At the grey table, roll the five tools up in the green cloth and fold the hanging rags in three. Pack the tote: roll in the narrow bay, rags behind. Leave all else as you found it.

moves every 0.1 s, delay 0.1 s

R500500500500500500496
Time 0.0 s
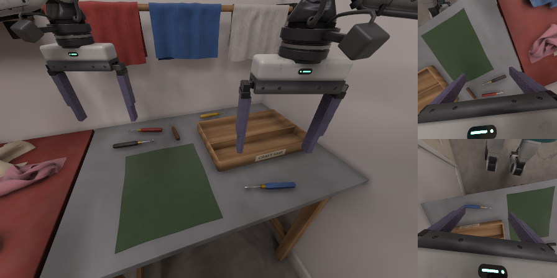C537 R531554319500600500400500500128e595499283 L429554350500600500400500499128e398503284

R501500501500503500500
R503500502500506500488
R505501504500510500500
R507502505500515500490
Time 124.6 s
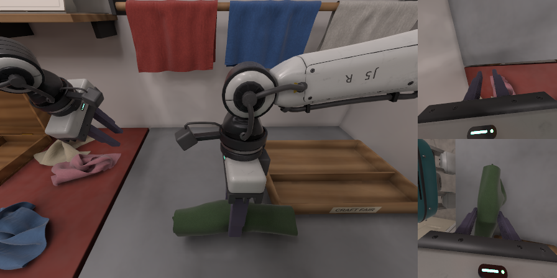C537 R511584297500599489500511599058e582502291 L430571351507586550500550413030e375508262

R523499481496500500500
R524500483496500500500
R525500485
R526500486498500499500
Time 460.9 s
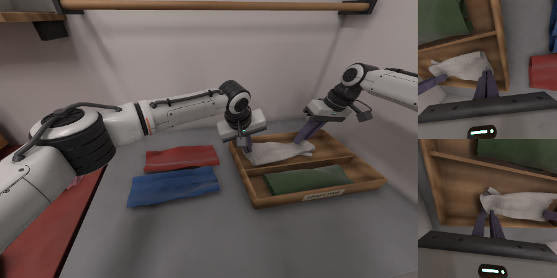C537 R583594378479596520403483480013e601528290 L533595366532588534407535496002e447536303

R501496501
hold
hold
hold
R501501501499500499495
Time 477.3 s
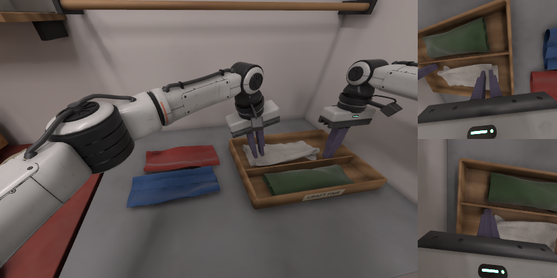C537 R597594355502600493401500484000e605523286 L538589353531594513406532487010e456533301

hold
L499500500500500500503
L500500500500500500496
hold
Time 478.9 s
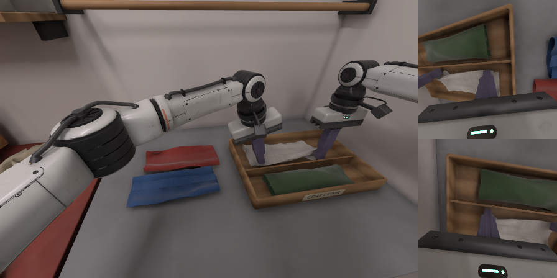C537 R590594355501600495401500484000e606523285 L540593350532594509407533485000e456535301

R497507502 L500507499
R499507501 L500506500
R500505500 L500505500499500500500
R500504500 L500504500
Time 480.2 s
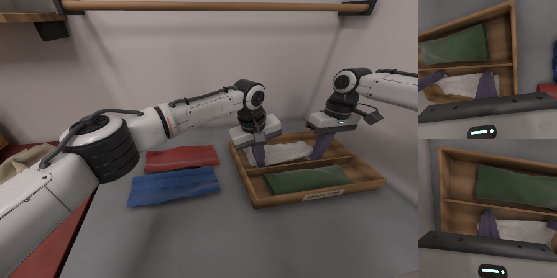C536 R589598356501600496401500484000e606525286 L541598350532594509407533485000e458538301

R500504500 L500506500
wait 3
R501504500
R503504500 L499506500
R504504500
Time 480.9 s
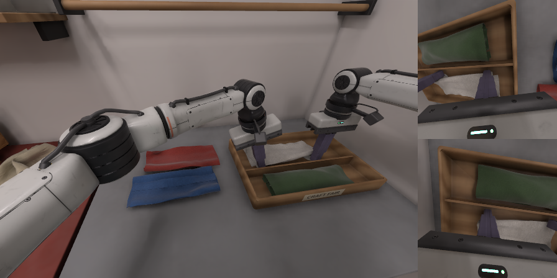C536 R589598356501600497401500484000e606525286 L541597350532594509407533485000e458538301

R505504500500500500500
R506504500 L498507500
R506505500
R506504500 L497507500
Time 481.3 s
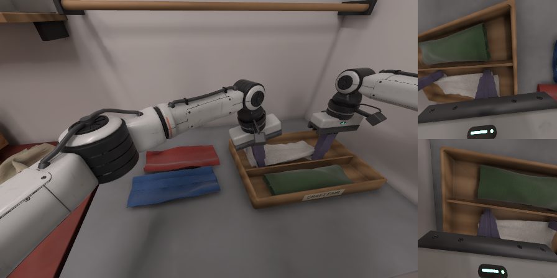C536 R590598357500600497401500483000e607525286 L541597350532594509407533486000e457538301

R506504500
R506505500 L497507500499500501500
R506505500
R506505500 L497507499
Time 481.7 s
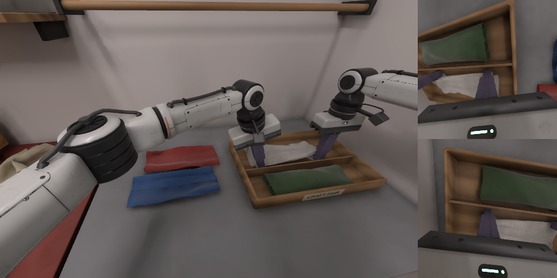C536 R592598357500600497401500483000e607526286 L541597350533594509407534486000e457538302

R506505500 L496507499
R506505500
R507505500 L497508500
hold
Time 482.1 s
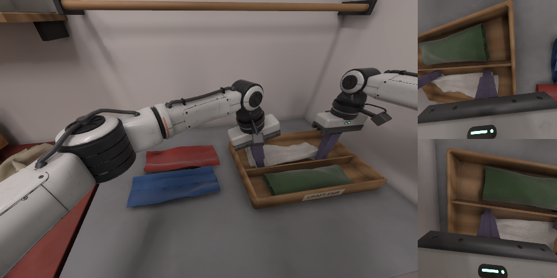C536 R594598357500600497401500483000e607526285 L540597349533594509407534486000e456539302

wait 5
R503506499
hold
R505506500 L497508500
R506506500
R506506499
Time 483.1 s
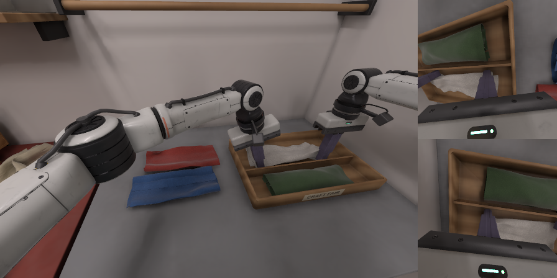C536 R594598357500600497401500483000e608526285 L540597349533594509407534486000e456539302

R506506499
R507506500 L497509500
R507506500
R507506499
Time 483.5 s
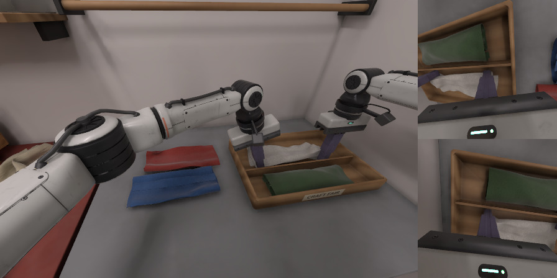C536 R595598357500600497401500483000e608526285 L540597349533594509407534486000e456539302

R507506499 L497508500
R507506500
R507506500
hold
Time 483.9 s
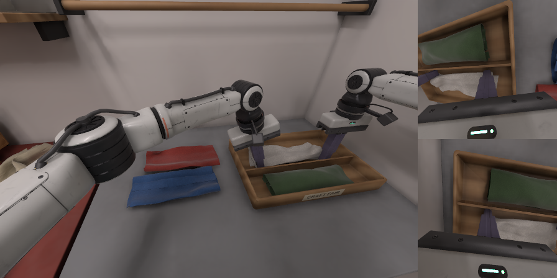C536 R597598357500600497401500483000e608526285 L540597349533594509407534486000e456539302

hold
hold
R501506499 L495508500498500502500
R497505499498501498500 L495506500498500503500
R497501499 L494503500
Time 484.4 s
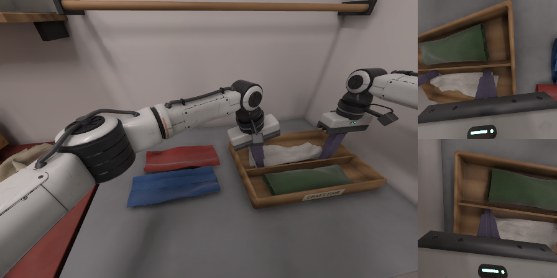C536 R597598357500600497401500483000e608526285 L540597349533594509407534486000e455539302

R498497500499500499510 L494499500
R499493500500500500506 L495495500
R499488501501500502513 L497491501500499501510
R499485504502500503500 L497488504502500501500
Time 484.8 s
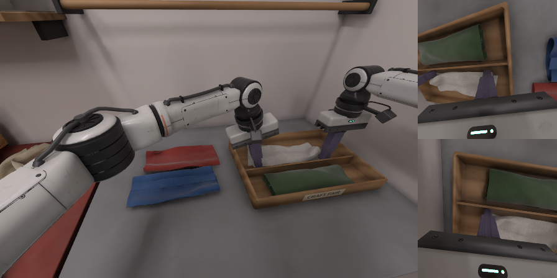C537 R595596356501600496401500484000e607525285 L538596349531595508406531486000e455537302

R498483509503500504527 L497487507503500501523
R496487514505500506500 L496489510503500500500
R495493519506500506533 L496491513503500500535
R496498521505500505500 L496494515504500500500
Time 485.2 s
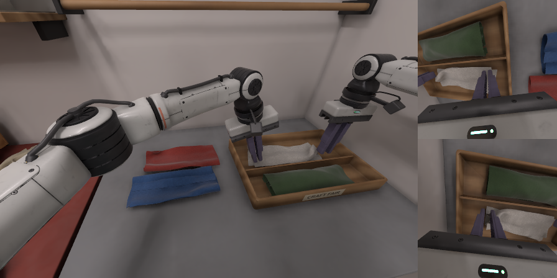C537 R594590360495600501401495484027e607524285 L537591352530595511406531487016e455535302

R495499521505500505508 L497496515503500500510
R495500519505500504500 L496498515502500500500
R496500517504500503504 L498499512502500500505
R497501513503500502500 L499499510502500499500
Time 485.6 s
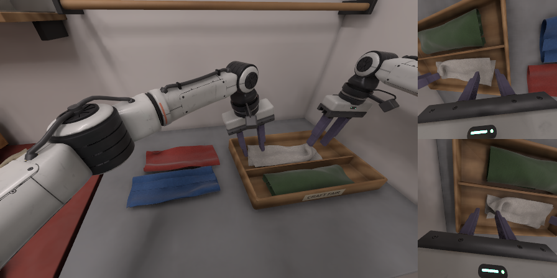C537 R592589369487599509402489483046e603526288 L535589358530594515406532488045e456534301

R498501509503500501500 L499500507
R499500505502500501500 L499500504501500500500
hold
hold
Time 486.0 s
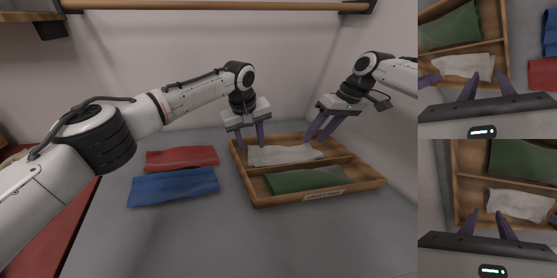C537 R591590373485598512402487482050e601527290 L534589362531594517406533489050e457534301

hold
R498491498500498499503 L498492498500502501503
R495482495500496498507e501487497 L495483496500504502508
R488477490501492498500 L489480491502508503500
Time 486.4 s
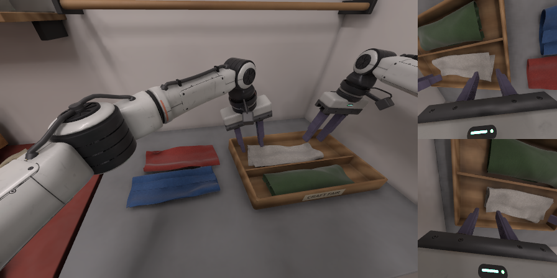C537 R590587372485598512403488480050e601527289 L534586361530594517406532491050e457533301

R480479486501488497511 L482483488503511505511
R473484485502486497500 L477488487503514506500e476490504
R468490484502484497503 L475492486503515506503e473491503
R466494484502484496500 L473496485503515506500
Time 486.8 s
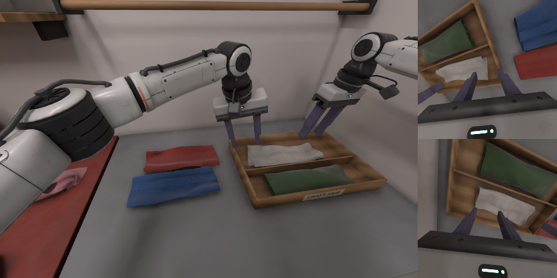C537 R579579366488599512409494459064e605520285 L524579355525595516404523512064e446527303

R464495485502484497500 L471497485503515506500
R463496485502484497500e499492498 L471497486503515506500
R463497486502484497505e496491500 L471498486503515506505
R463497486502484497500 L471499486502515506500
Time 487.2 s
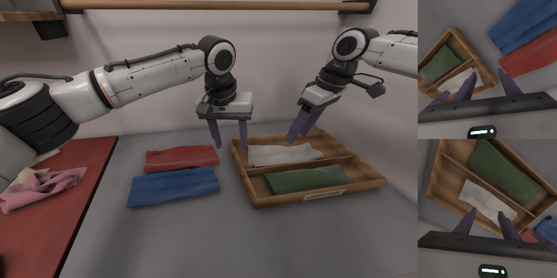C537 R563577359490599513421501438069e605517284 L512578349520596517407514535069e432526303

R462498486502484497503 L470499486502515506503
R462498486502484497500 L470499486502516506500
R463499485502484497504 L470499486502516506503
R463499485502484497500e488494507 L471499486502515506500e475496493
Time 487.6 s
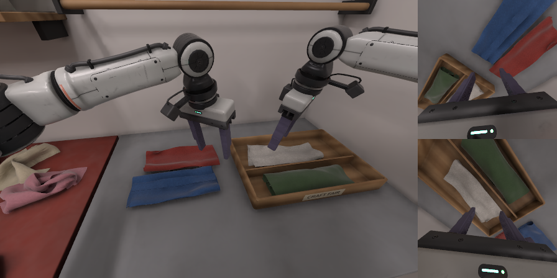C537 R548576353492599514436506423076e602516286 L500577343516597516416505554075e423526302

R463500485501484497505e485493507 L471500486502515506505e476495494
R463501485501484497500e484494508 L471501486501515506500
R463503484501483497506 L472502486501515506506
R464504484502483497500 L472503485502515506500
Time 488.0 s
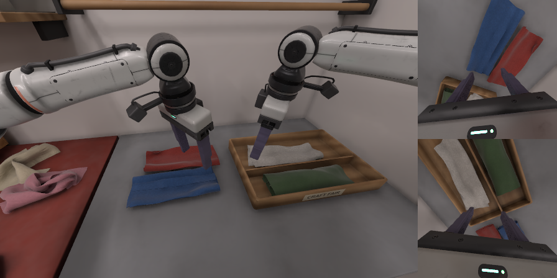C537 R532576347494599515458511410087e596513289 L487578337512598516431496572086e412525298

R464505484502484497505 L472504485502515507506
R463506484501484498500 L472505485501515507500
R464507484501484498506e478498509 L471507485500515507505
R464509485501484497500e476497508 L471509486500515507500
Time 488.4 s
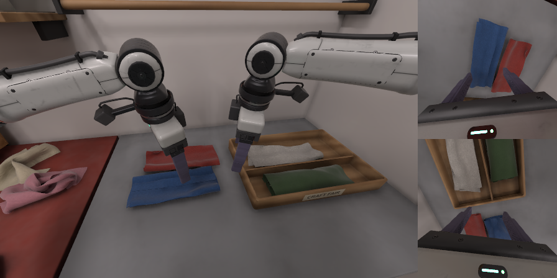C537 R516579340494599516482514403098e588513293 L475579330506598517450488586097e402526294

R465511486502484497500e473499509 L471510487501515506503
R466515488501485497500 L470513488500515506500
R468518490501487497500 L470516490500514507500
R475522494501490497500 L476521494499510505500
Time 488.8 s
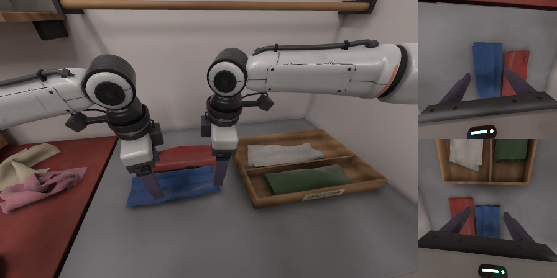C537 R501584334495599516506517402098e576512297 L461584325500598518473483595100e392528289

R484525498501494498503 L484524497499507503500
R490522499500496499500 L490521499500504502500e493507495
R494516500 L494515500500502502500e497504498
R497509500500499500500 L497508501500501501500e499500499
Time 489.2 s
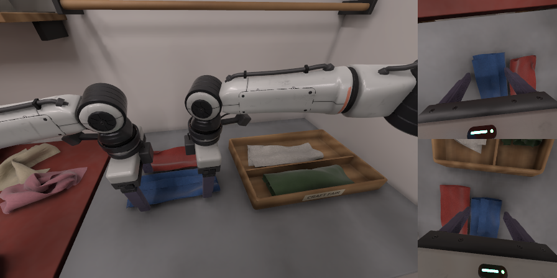C537 R494594332497599517516517403101e568517300 L455594323497598517483483597100e387532285

hold
hold
hold
hold
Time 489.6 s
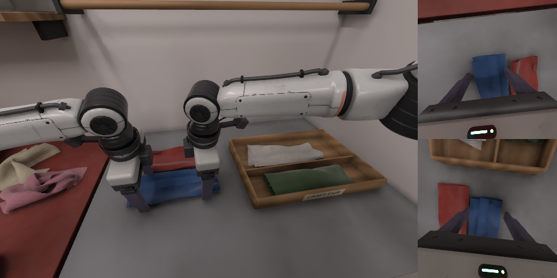C537 R493595333497599517516517403101e567518301 L454595324497598517484482597100e386532285

L500500500
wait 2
R500503502 L499503501
R500506504 L499506503
R500506504501500499500 L499506504
R499503504 L500504503
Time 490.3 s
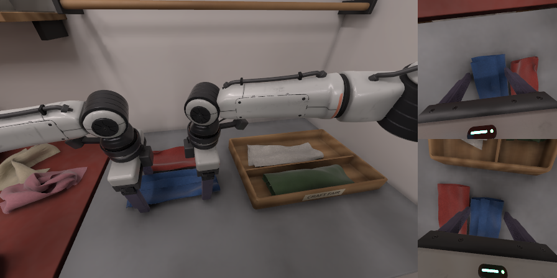C537 R493597334497599517516517403101e567519301 L454597325497598517484483597100e386533285

R499501505 L500502504
R500501505 L499501505
R500500505 L499500505
R499499505 L499499505
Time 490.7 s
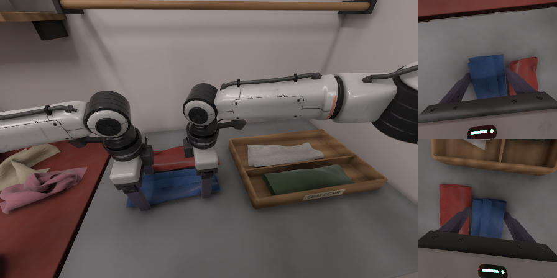C537 R493597336498598518516518403101e565520301 L454597326497598517484483597100e387533285

R499497504501500501500 L500497504
R499495503502500501500 L500495503502500500500
R499493503504500501500 L500493503505500501500
R499491503506500501500e503489497 L499492503506500501500
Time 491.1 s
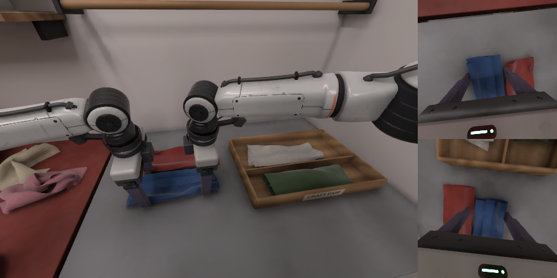C537 R493596337497598520516520403101e565519301 L454596328497598519484481597100e387533285

R500491503508500501500 L499491503507500501500
R500493504508500501500 L499492504508500501500
R500496502505500501500 L500496503505500501500
hold
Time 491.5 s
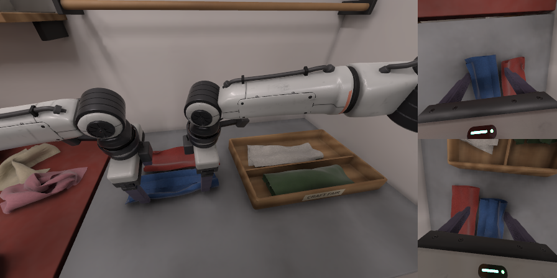C537 R492592339495595531516531406101e567515300 L453592330495595530484470594100e386531284

hold
L500500500
R500500500500500500493 L500500499501500500493
R500500498504501501500 L501499498506501501500
R500500496508501501500 L501499496510501502500
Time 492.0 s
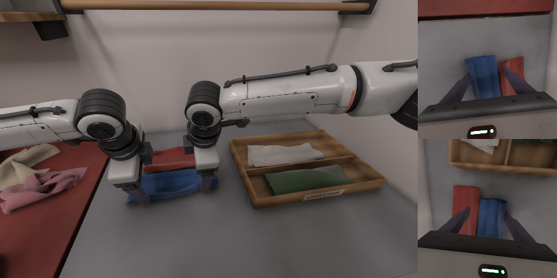C537 R492592339495595531516531406101e568515300 L453592330495595530484469594100e386531284

R501501495511500501500 L501499494511500502493
R501502495511500502493 L500501494511500502500
R501502495510500502500 L500503494510500502493
R501503495509500501493 L500504494509500501500
